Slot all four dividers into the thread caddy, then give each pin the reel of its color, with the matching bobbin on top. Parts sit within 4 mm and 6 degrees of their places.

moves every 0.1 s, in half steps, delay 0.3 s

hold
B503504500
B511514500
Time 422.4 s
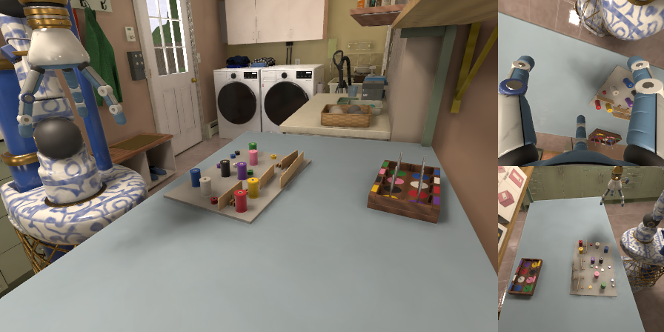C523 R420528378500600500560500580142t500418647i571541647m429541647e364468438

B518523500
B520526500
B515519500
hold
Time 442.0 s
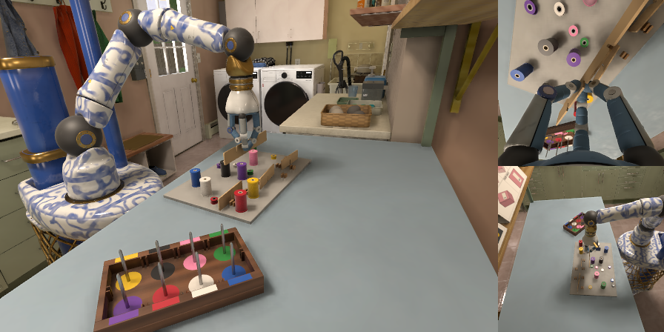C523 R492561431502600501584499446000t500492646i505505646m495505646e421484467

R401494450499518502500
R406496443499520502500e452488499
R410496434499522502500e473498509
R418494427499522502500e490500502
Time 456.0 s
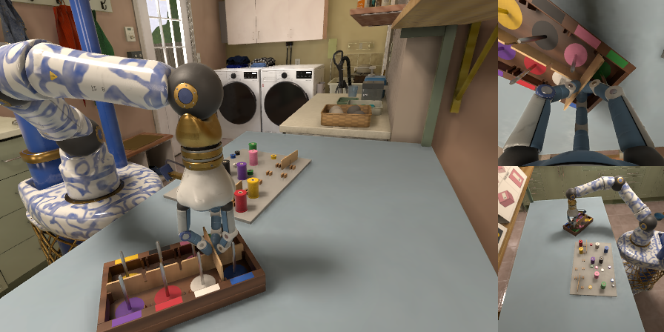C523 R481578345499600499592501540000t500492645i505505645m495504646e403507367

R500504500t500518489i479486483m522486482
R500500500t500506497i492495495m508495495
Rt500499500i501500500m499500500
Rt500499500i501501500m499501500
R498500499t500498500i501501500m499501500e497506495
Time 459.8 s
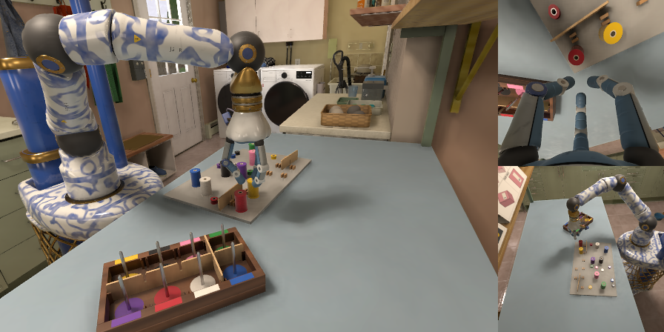C523 R499567390500600500600500499024t500480647i517510647m483510647e417497383

R546506596501528498500e552508545
R546506594501528498500e551510549
R544504594500528498500e552514553
R544504596500526500500
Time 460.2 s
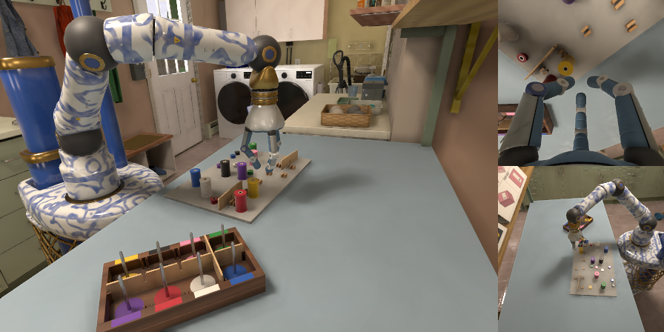C523 R508568409499600500598501480024t500480647i517510647m483510647e428497392

R544506594500524500500
R546508594501524498500
R546510594501522498500
R543516592500520498500
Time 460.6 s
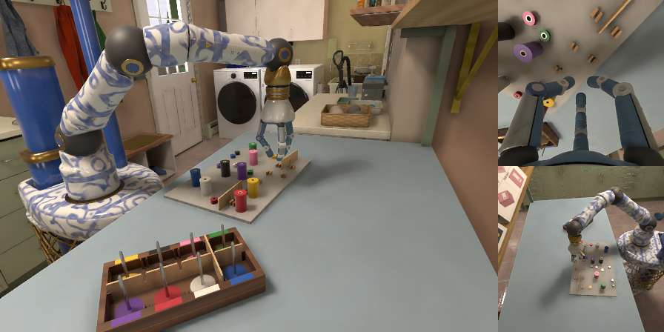C523 R518570432499600500591501458024t500480647i517510647m483510647e440501404

R539522585500516498500e545544565
R530528563500510498500
R520530538501506498500
R508518517
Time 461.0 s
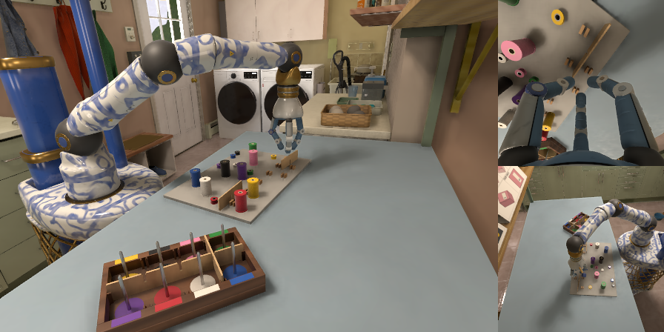C523 R526572450499600500584501445024t500480647i517510647m483510647e451507419

hold
R500498500500500500500
hold
R500500500
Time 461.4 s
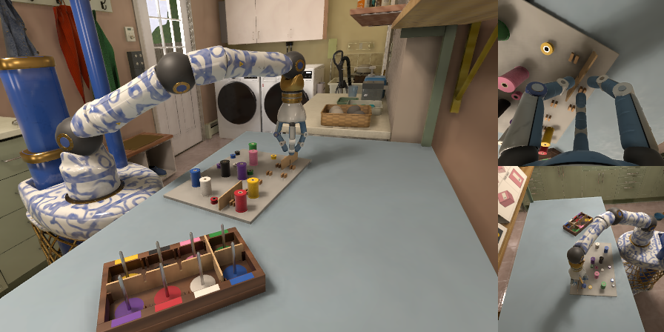C523 R531578460499600500580501441024t500480647i517510647m483510647e456514427

R500502498
R501510496
R502520493500502498500
R501526496
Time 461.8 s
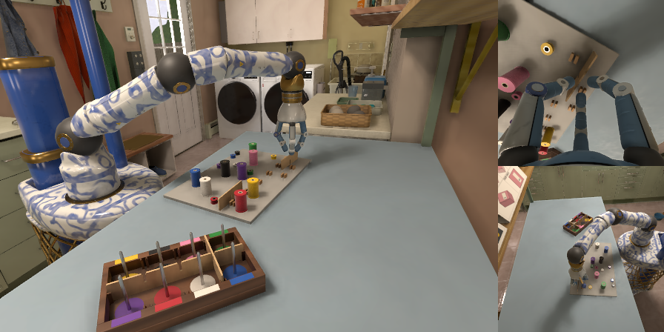C523 R531578460499600500580501440024t500480647i517510647m483510647e456514427

R500526498
hold
R500504500
hold
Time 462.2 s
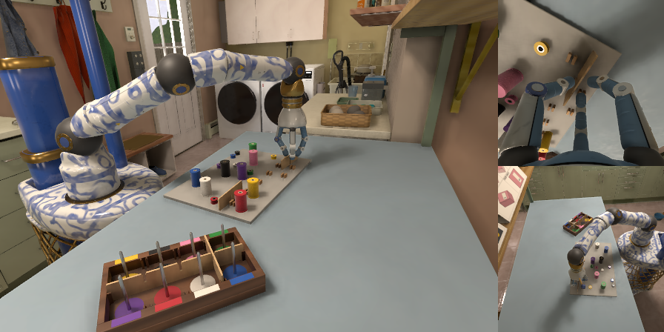C523 R531582459500600500580500440024t500480647i517510647m483510647e456515426

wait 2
R497500503t500503500i497498500m503498500
R495500505500500502500t500505500i495497500m505497500
hold
Rt500505500i495497500m505497500
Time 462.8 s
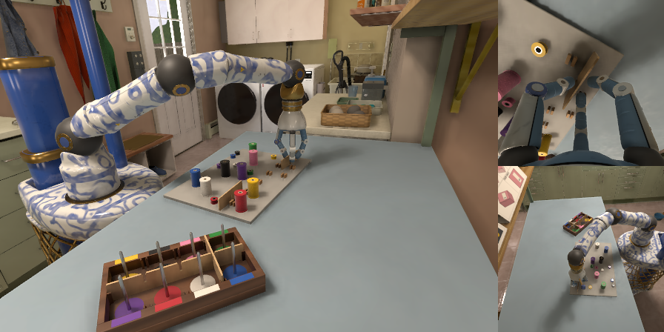C523 R531584459500600500580500440024t500480647i517510647m483510647e456515426

Rt500505500i495497500m505497500
Rt500505500i495497500m505497500
Rt500505500i495497500m505497500
Rt500500499i494497499m505497499
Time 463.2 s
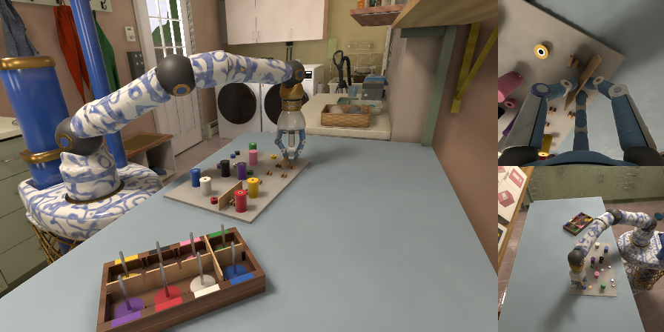C523 R530584460499600500580501440012t500486647i512507647m488507647e456515426

Rt500501499i498498499
Rt500511494i487492491m513492491
Rt500521488i477486481m522487482
Rt500527482i470482472m529483473
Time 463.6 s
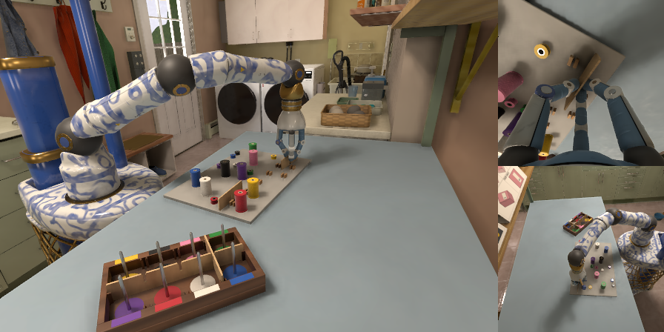C523 R530584460499600500580501440004t500489647i508505648m492505648e456515426

Rt500525483m529483473
Rm528483474
R500496500t500524484
R500476500
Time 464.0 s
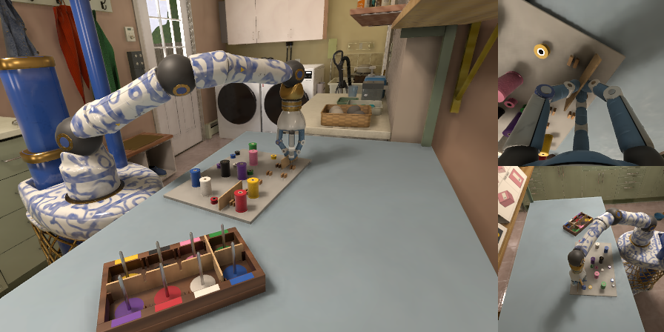C523 R530584460499600500580501440000t500491646i505504646m495504645e456515426

R497454497500498500500
R487438479500496500500
R477430456500494500500
R463440433500488500500e461454444
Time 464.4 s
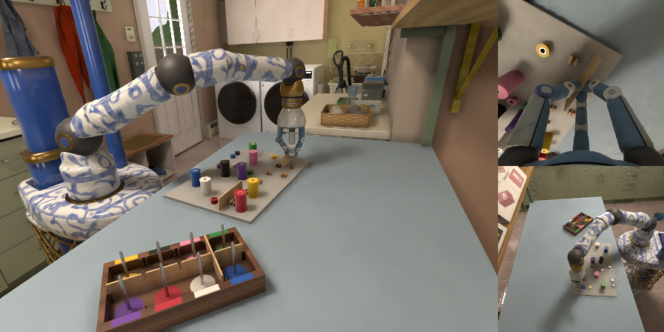C523 R531580460499600500580501440000t500491645i505504646m495504645e456515426

R453458417500484500500
R450472407500482502500
R448482406500478502500
R448488404499476502500e441470434
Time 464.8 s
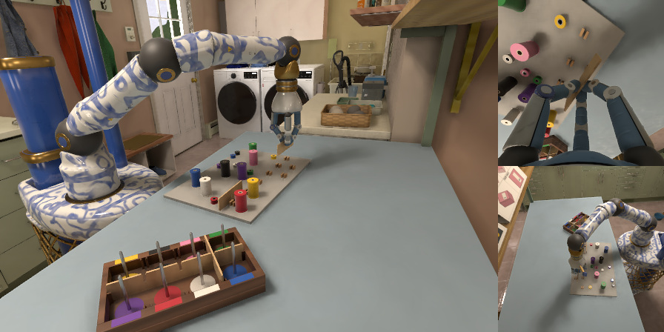C523 R525567449500600500584500446000t500491645i505504646m495504645e450506420

R447490402499476502500e440476439
R448492404500474502500e441480444
R448492404500472502500e440484449
R447492402500474502500e441488453
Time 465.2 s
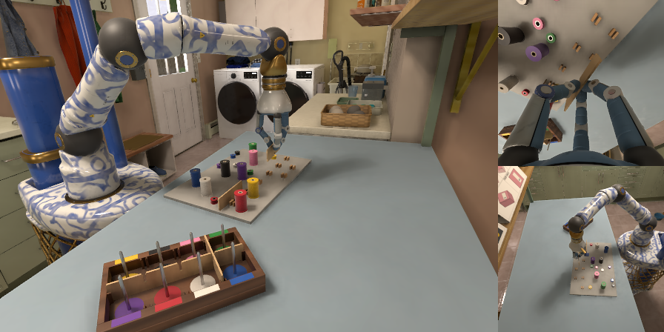C523 R514563428500600500592500460000t500491645i505504646m495504645e437497404

R447492402499474502500e442490457
R448492404499472502500e443492460
R448492404500470502500e445498462
R450492405500472502500e448502463
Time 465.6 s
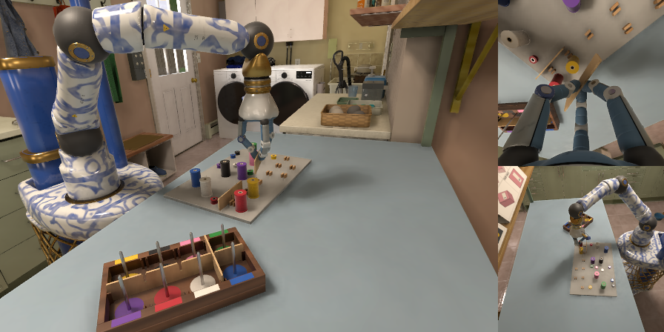C523 R503562407500600501598500479000t500491645i505504646m495504645e424493393

R448492404498472500500e448504465
R448492406498474500500
R448490404500474502500
R450492403500476502500
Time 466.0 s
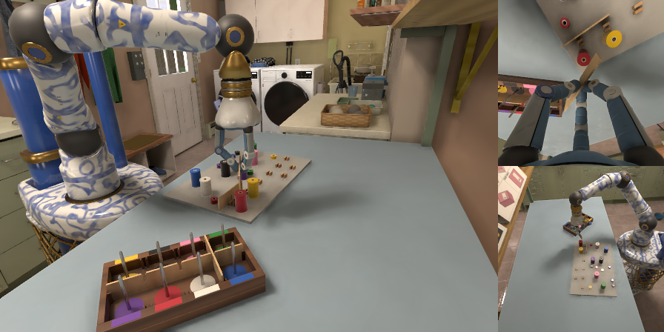C523 R492560385500600501600500501000t500491645i505504646m495504645e412492384

R450496403498476500500e462516470
R450502405498478500500e464520470
R450510405500480500500e468524469
R454530414500484502500e472526472
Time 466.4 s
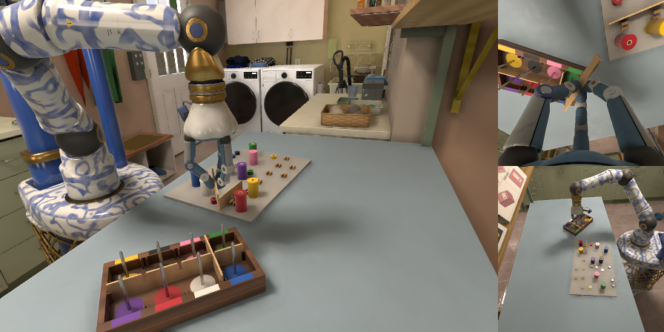C523 R481558364499600501598500519000t500491645i505504646m495504645e401494378

R462546427498488500500e477528473
R476552454498492500500
R489548480
R496530493
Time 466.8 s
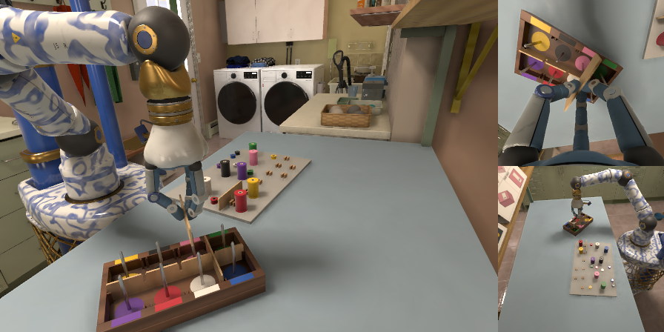C523 R472561347499600501595500532000t500491645i505504646m495504645e394499371

hold
hold
hold
hold
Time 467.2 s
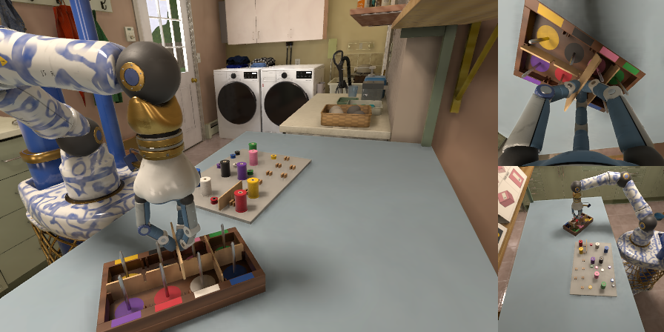C523 R468571340499600501594501535000t500491645i505504646m495504645e392503367

hold
R500504500501498498500
R501512498
R500518498501500498500
R500522500
R500518500
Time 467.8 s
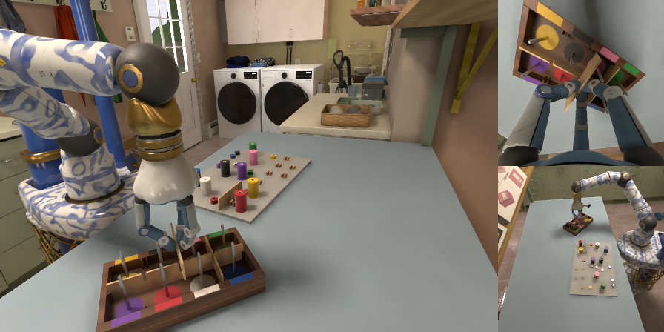C523 R468572340500600501593500536000t500491645i505504646m495504645e391503367

R500514500
R500516500
R500520500
R500514500
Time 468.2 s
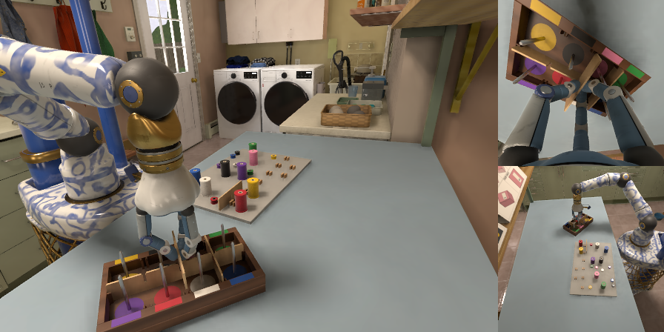C523 R468576340501600501593499536000t500491645i505504646m495504645e391505366

hold
hold
R500504500t500512493i484490489m516490489
R500500500t500500501i499500500m501500500
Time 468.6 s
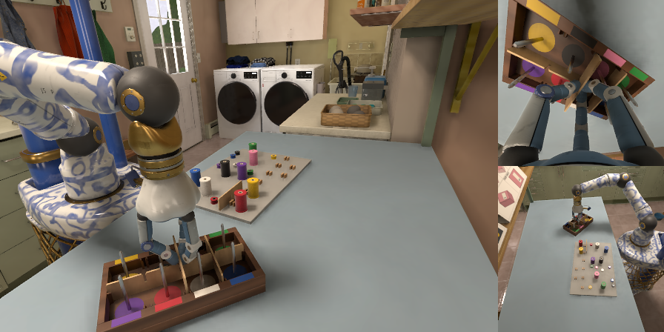C523 R468578340501600501593499536000t500491645i505504646m495504645e391505366

Rt500499500i501500500m499500500
R500500500t500499500i501501500m499501500
Rt500498499i502501499m499500499
R498500500t500498499i502501499m498501499
R498490499t500491500i511505500m490505500
R496478499t500489500i512506500m488506500e496498501
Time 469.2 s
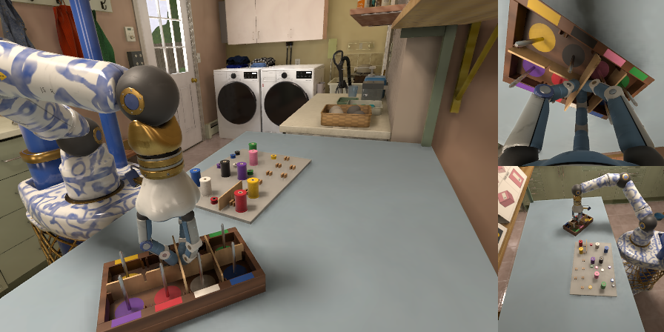C523 R468577340501600501593499536002t500489646i507505646m493505646e391505366

R496472499t500492501i512506501m491504501
R493474498t500499501i505502501m494503501
R493484498i500500501m499500501
R491496496499500502500
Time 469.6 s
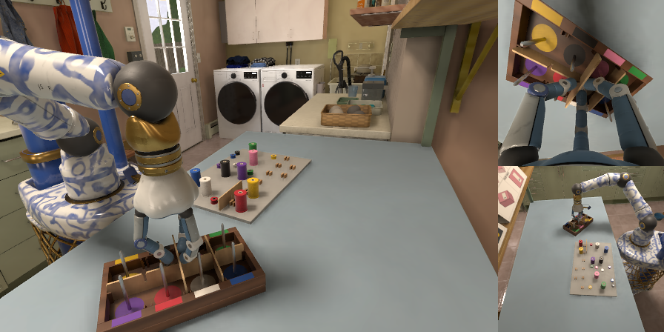C523 R468575339501600501593499536017t500482646i514508646m487508645e390505366

R495508497
R498516500
R500522500
R500524500
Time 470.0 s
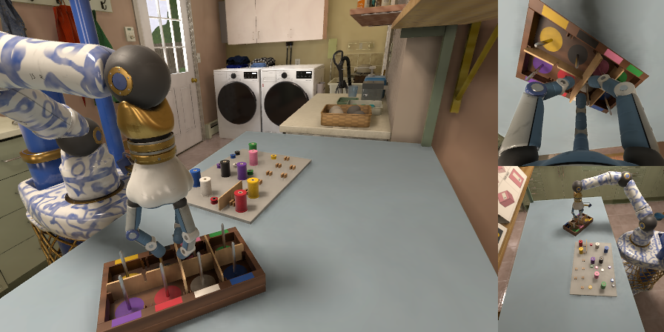C523 R466572339500600501593499536025t500480647i518510647m482510647e389504367

R500526500
R500522500
R500514500
Rt500499500
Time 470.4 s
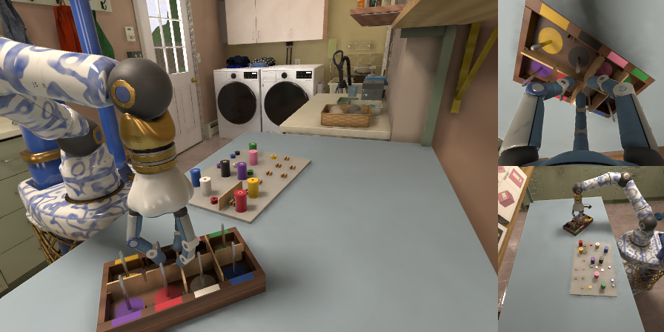C523 R466575339500600501593500536024t500481647i517510647m483510646e389505366

Rt500498501i501501501
hold
R498508500t500500501i499500501m502500501
R500490502t500501499i498499499m503499499
R502466510502502500500t500506497i492495496m509496496
R511448536500510498500t500512495i485492492m515492492e498474517
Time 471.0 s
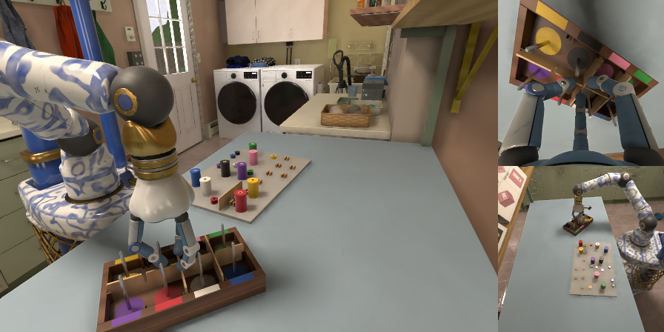C523 R466577339500600500593500536022t500482646i517509646m483509646e389505366

R518448564499518496500
R524464581499526496500t500495503i505503503m495503503
R526482588499532494500i509505505m491505505
R526496588499536494500m492505505
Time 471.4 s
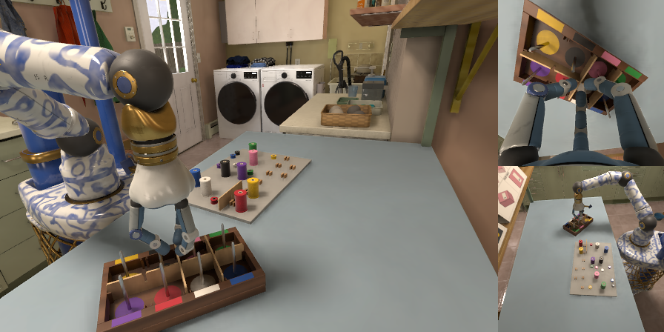C523 R467571342501600501594499533008t500487644i510505643m490506643e389502368

R522502583501536494500t500497501e506470532
R523506577501536494500i502501501e507474527
R523508577500536492500e510472533
R523508577502534491500
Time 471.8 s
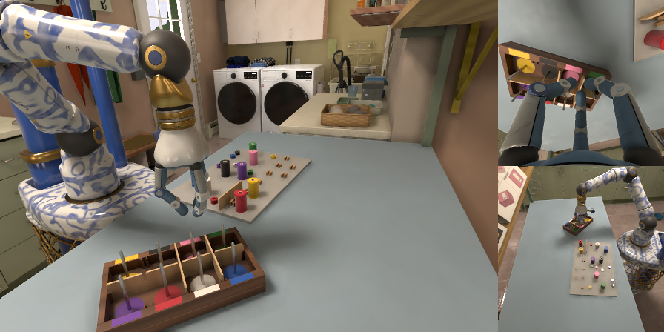C523 R472566361504600498599496511016t500483646i513508645m486508646e390492376

R523508577502534491500
R523510579502534491500
R525514585502534491500
R525520586502534491500e527482537
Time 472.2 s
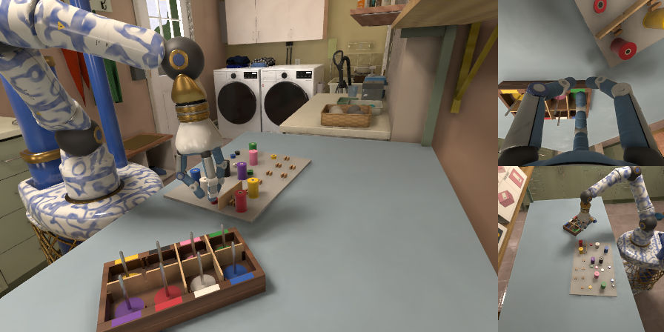C523 R478568378509600496598490484019t500482646i515508646m485509647e392486384

R524524583502530493500
R517528562503520495500
R511528538503510497500
R504518517501504498500
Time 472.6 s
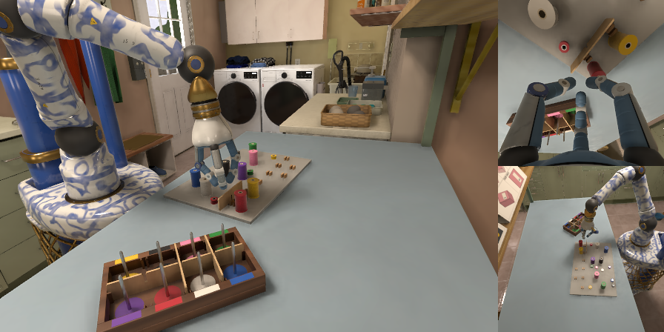C523 R483571396514599494590485460019t500482646i515508646m485509647e398481393

R501506506
hold
hold
R505510495
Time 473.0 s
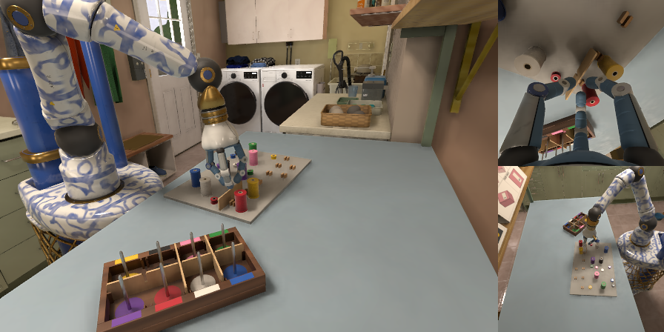C523 R486576405515599493585483451019t500482646i515508646m485509647e403480397

R508522492
R507528494
R502526500
R498516500
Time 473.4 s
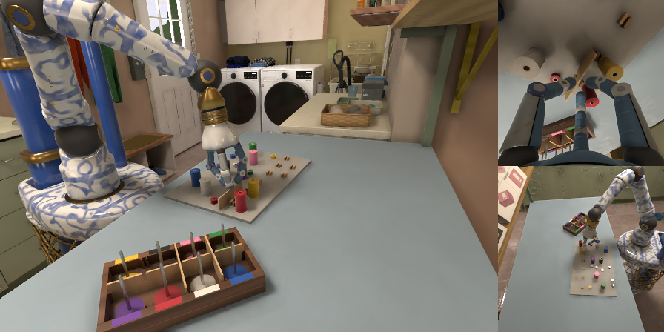C523 R486577405516599493585483451019t500482646i515508646m485509647e403481396

hold
hold
hold
R498500500t500504500i496498500m504498500
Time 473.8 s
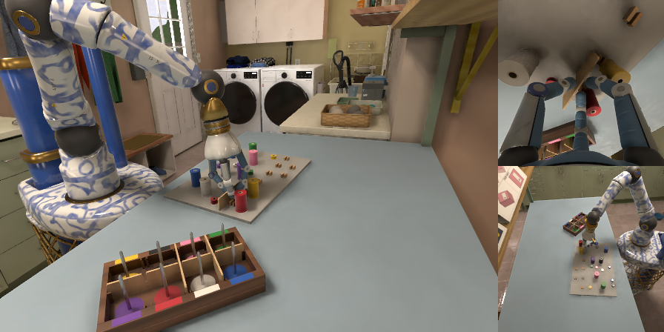C523 R487582405515599493585483451019t500482646i515508646m485509647e406482395

R495500503
Rt500504500m505497500
Rt500504500i496498500m505497500
Rt500504500i496498500m505497500
Rt500504500i496498500m505497500
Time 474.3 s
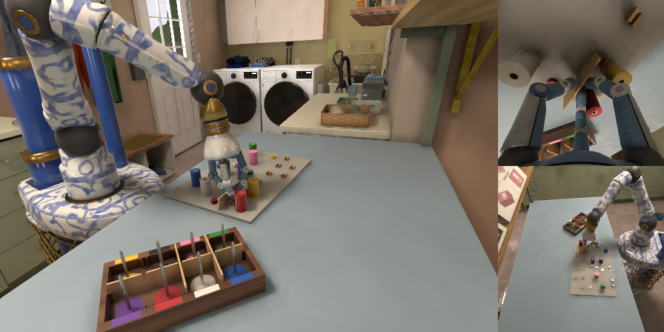C523 R486583405516599493585483451014t500485646i513507646m487507647e406482395

Rt500499500i496497500m505497500
Rt500499500i495497500m500499499
hold
Rt500507497i493496496m508495495
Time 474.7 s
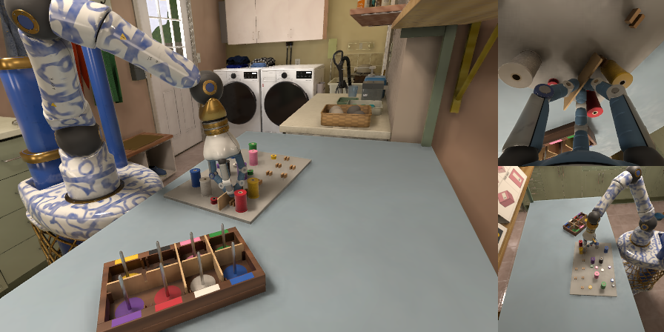C523 R486582405516599493585483451006t500489647i509506647m492505647e405482395

Rt500517491i482490486m521488486
Rt500525485i473484475m531483475
Rt500526484i471483473m532482472
Rt500525484
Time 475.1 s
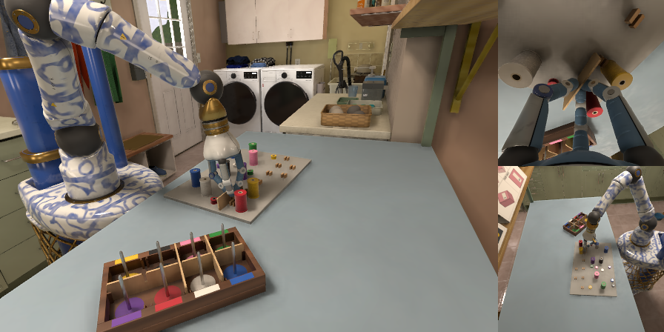C523 R486582405516599493585483451003t500487647i506504647m492504647e405482395

R500496500
R500478500
R497458497
R491440480500496500500e466490502
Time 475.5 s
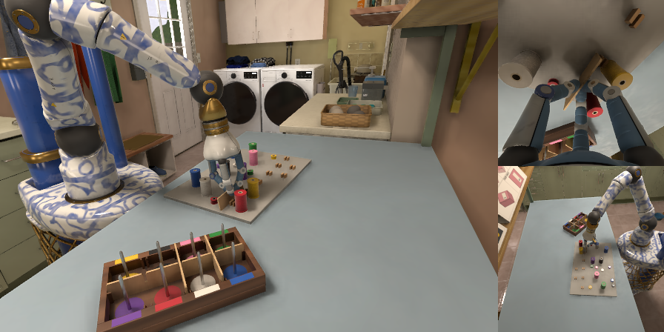C523 R486583405516599493585483451000t500490646i505503646m495503646e405482395

R484432461500490502500
R472438437499482504500
R464452420498474507500
R462466413498468509500e457516461
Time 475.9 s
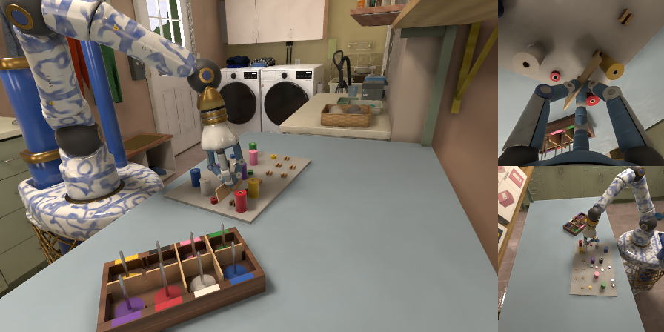C523 R485574403516599494586483452000t500490646i505503646m495503646e401480396

R462476413500466508500e464524453
R465482414500464508500e469526456
R465486416498464507500e474526459
R465490418498464507500e476528463
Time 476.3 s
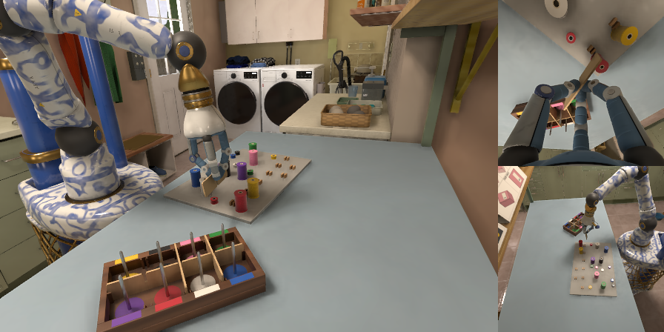C523 R478563387513599495594486468000t500490646i505503646m495503646e391481391

R466490420498464507500e481530464
R466488420499464506500
R465490416499466506500
R462498411499464506500
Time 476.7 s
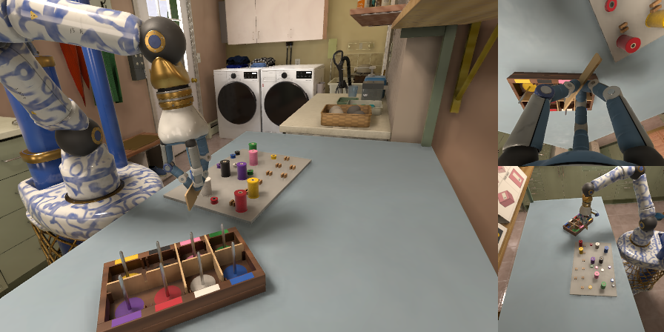C523 R471560369509600498599491494000t500490646i505503646m495503646e385487382

R462508411499466506500
R463526414499470506500e493542463
R470544427499478504500e493544463
R480550451499486502500
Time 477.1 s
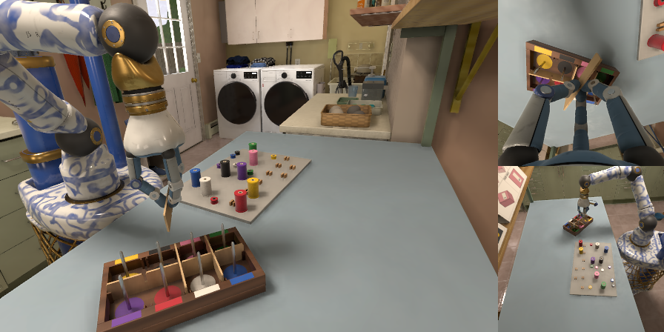C523 R463559351505600500598495521000t500490646i505503646m495503646e381493375

R491546480
R497526495
hold
R500500500500500500500
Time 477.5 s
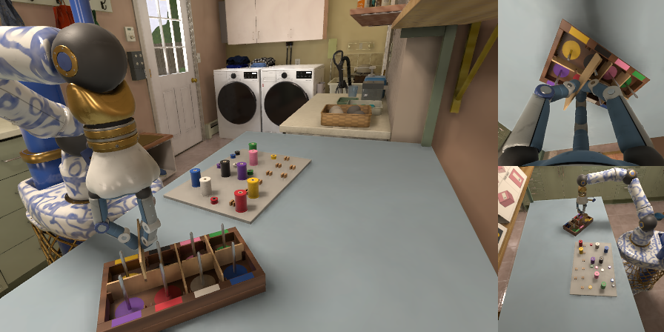C523 R456567335502600502593497537000t500490646i505503646m495503646e380502367

hold
R500502502
R500506502
R500510500500502500500
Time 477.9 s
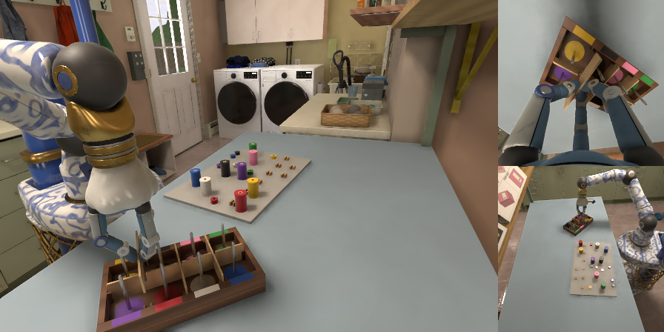C523 R456570334502600501592498538000t500490646i505503646m495503646e379503366

R502518500
R500522500
R500518500
R500514500
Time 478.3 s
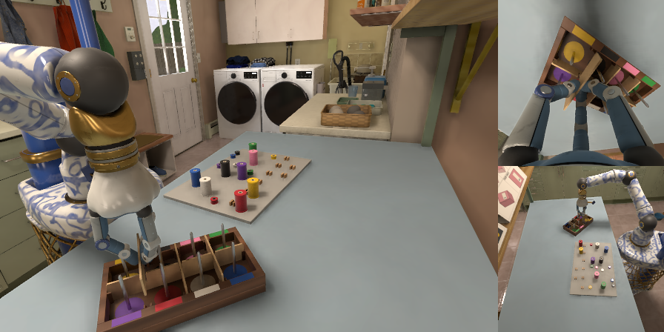C523 R456572334502600501593498537000t500490646i505503646m495503646e379504366

R500516500
R500518500
R500512500
hold
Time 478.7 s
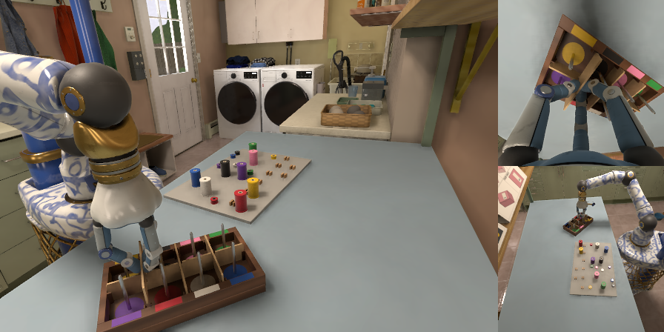C523 R456576334502600501593498537000t500490646i505503646m495503646e379505365

hold
R500504500t500513493i484491488m517490488
R500502500t500501500i499500500m501500500
Rt500499500i501500500m499500500
R500502500t500498500i501500500m499500500
